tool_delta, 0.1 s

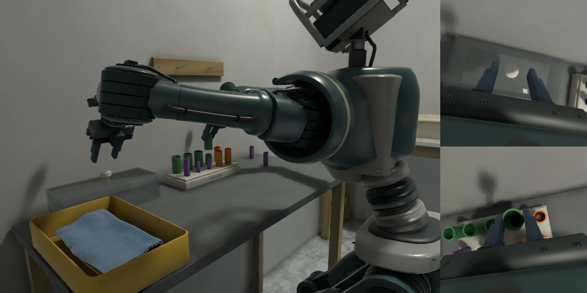R -52 193 1162, -41 82 40, 68 -2 74, 33. L -336 187 831, -42 82 39, 68 0 73, 50. Base. Camera 345, 0 20 98, 100 2 0

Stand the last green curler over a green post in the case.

R496498507500500500495 L500500500 B500500500
